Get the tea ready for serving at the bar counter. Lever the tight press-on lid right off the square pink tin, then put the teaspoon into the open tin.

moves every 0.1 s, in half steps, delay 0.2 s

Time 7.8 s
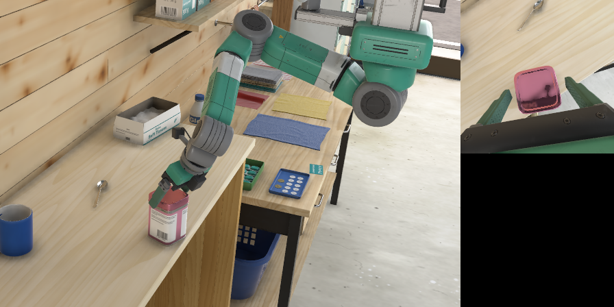C525 R480702612461587531562500578102e521615670

R500500500500500500460
R500500500500500500460
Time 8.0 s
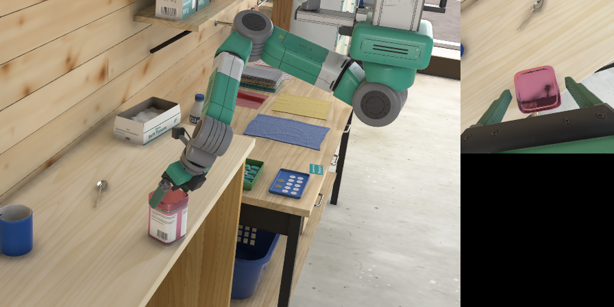C525 R480702612461587531562500578102e521615670

R500500500500500500460
R500500500500500500490
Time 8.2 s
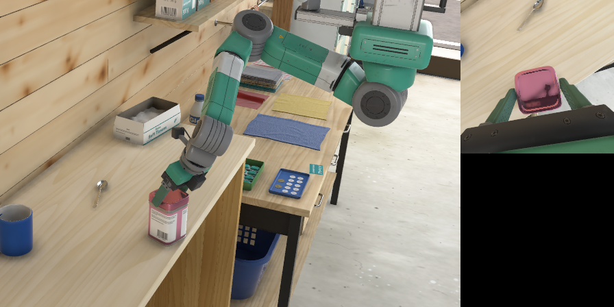C525 R480702612461587531562500578081e521615670

R500494500500500500490
R500484500500500500490
R500472500
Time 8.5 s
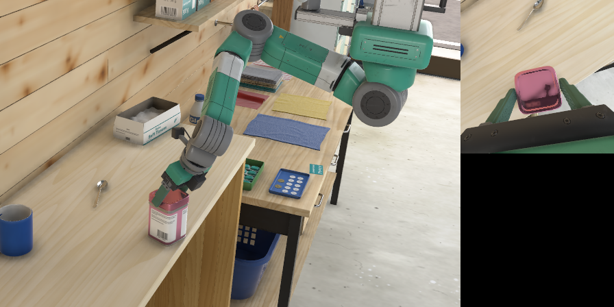C525 R480702612461587531562500578081e521615670

R500464500
R500468500e504494507
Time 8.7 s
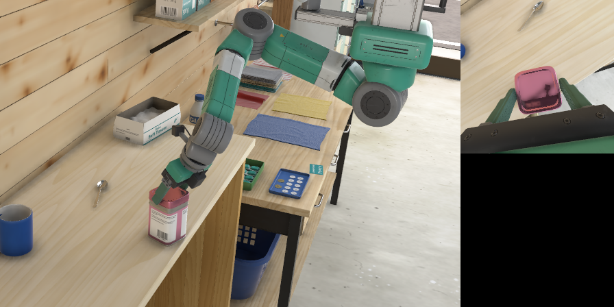C525 R479700612461587531562500578081e522614670

R500480500e500508508
R500490500e498508504
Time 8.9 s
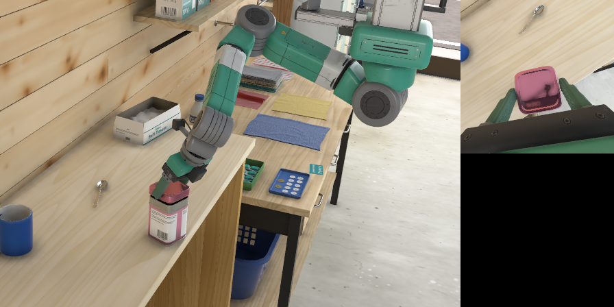C525 R479696612461587531562500578081e523612671

hold
R500500500
